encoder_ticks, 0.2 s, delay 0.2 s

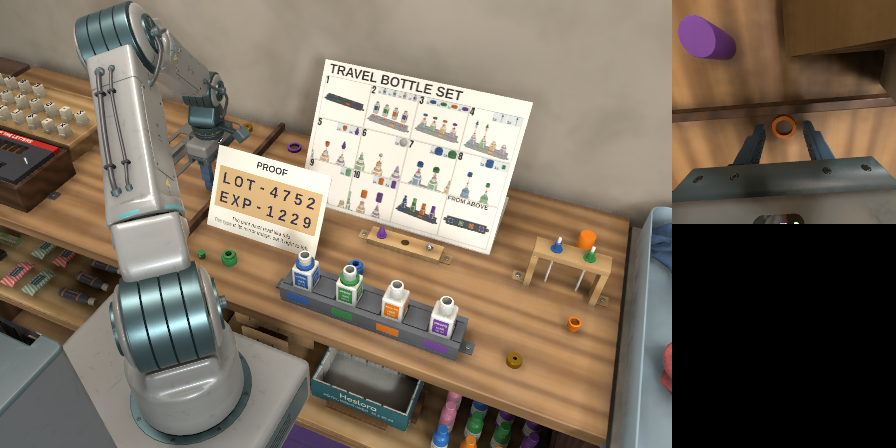R joints -44 55 -20 84 24 44 104, 568 307 21, 1 1 -100, -100 -2 -1, 50. Torso joints 527. Base. Camera -251 -364 832, 66 31 -68, 42 -91 0
1549,2670,1820,3009,2317,2554,3226,50,527,0,0,2048

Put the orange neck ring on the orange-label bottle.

1551,2678,1823,3007,2320,2547,3224,29,527,0,0,2048
